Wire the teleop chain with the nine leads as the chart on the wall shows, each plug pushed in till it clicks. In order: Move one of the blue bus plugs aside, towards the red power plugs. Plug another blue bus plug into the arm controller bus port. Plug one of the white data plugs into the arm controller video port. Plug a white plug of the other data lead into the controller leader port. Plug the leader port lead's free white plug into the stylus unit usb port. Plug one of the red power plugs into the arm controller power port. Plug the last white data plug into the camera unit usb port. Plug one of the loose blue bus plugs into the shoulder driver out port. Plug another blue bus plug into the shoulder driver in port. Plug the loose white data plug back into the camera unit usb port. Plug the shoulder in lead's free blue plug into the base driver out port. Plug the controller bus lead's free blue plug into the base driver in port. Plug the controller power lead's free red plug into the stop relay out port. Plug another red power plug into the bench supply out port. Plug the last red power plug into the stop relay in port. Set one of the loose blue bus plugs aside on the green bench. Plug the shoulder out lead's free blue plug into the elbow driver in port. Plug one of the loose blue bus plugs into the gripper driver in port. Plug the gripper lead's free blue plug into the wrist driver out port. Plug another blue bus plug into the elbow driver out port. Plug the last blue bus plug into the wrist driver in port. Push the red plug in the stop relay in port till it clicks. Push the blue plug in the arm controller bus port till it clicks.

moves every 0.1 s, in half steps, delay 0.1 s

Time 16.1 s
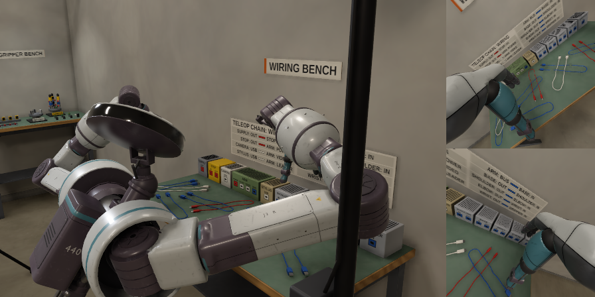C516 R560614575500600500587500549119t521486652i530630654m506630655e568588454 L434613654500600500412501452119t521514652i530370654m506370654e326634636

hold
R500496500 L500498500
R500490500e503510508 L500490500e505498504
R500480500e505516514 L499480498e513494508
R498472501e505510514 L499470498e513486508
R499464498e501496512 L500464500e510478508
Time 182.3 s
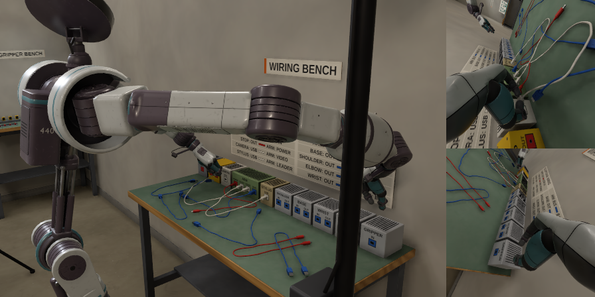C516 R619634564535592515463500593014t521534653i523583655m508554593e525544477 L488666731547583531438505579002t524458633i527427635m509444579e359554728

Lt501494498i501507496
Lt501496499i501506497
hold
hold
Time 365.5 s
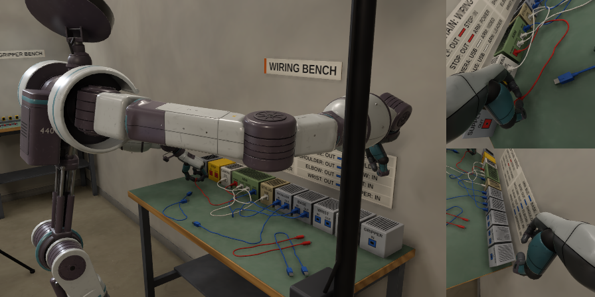C516 R619609564520598500503499600014t524534633i526583636m509555593e522557471 L461678741505596528401503510000t524456633i527429635m509446581e323601712

hold
hold
L510488493500506500500i501505497m500499499
L520476487500512500500t501495498
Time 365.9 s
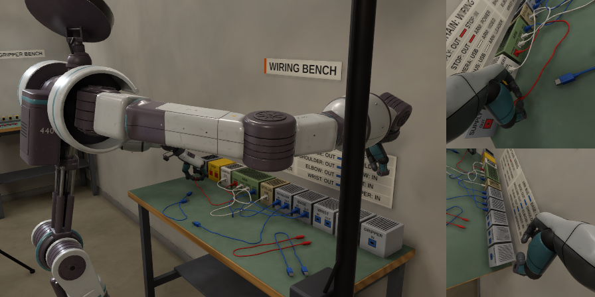C516 R619609563520598500503500600014t524534633i526583636m509555593e522557471 L461678741505596528401502510000t524456633i527429635m509445579e323602712

L530466477500524500500t501494498i501506497m500499500
L531468471500536500500t501495498
L535470469500546500500t501494498
L534476468501552502500t501493497i501507496
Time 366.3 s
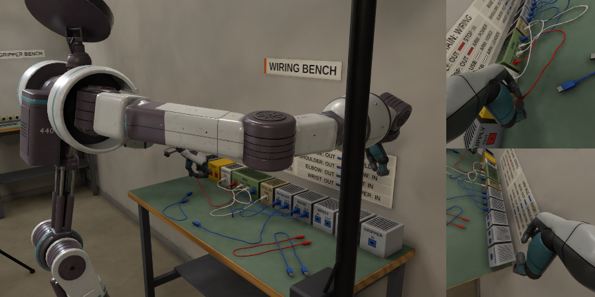C516 R619609563520598500503500600014t524534633i526583636m509555593e522557471 L466672737510596528403502526000t524456633i527429635m509444579e327600714

L535482466501556502500t501492496i502509495
L536486468498558501500t501490496
L539492479497552499500t501489495i502511494
L542498491497544499500t501488495i502512493
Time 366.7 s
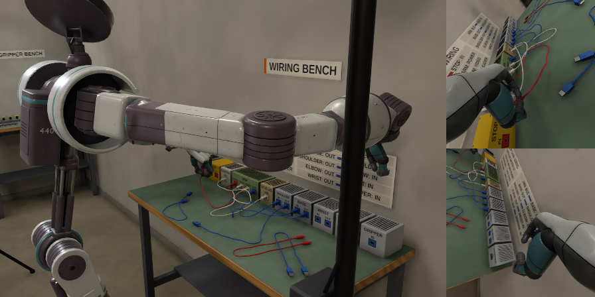C516 R619610564520598500503500600014t524534633i526583636m509555593e522558471 L474668730519595523420501560000t524456633i528429635m509444579e335600715

L538502503498528501500
L528504510501514502500
L514504510501504502500
Lt502492497i502509495
